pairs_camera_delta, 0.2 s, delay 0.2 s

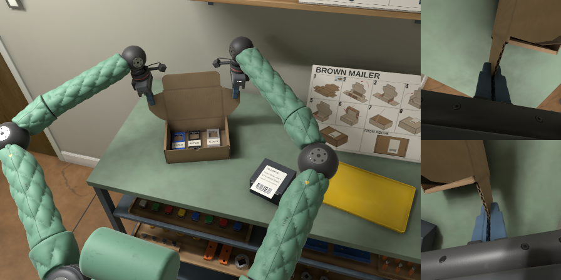R 97 -179 1513, -6 70 71, -4 -71 70, 2. L -231 -154 1521, 21 68 70, 4 71 -70, 2. Base. Camera 2100, -7 -68 -73

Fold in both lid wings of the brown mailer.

R: position x=-1 y=+8 z=-8 rotation rx=+0.9 ry=+8.5 rz=+8.9 grip=-2 | L: position x=+2 y=+8 z=-8 rotation rx=-0.9 ry=-8.5 rz=-8.9 grip=-2 | base forward=+0 left=+0 turn_left=+0.0
